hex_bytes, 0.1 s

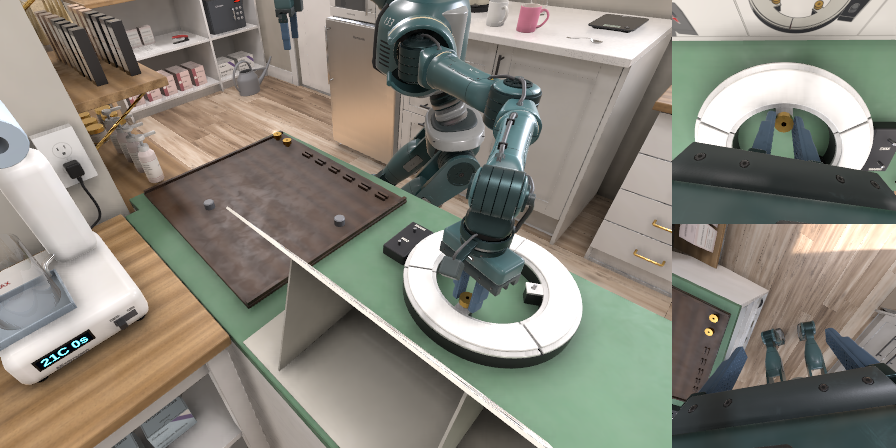R -154 326 1252, 0 100 0, 11 0 99, 110. L 186 504 392, -1 100 -1, -52 0 86, 24. Base. Camera 559, -3 65 76, 100 5 0

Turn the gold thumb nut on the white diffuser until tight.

8008008008008008000008008008007FE809ACCFFF800800800
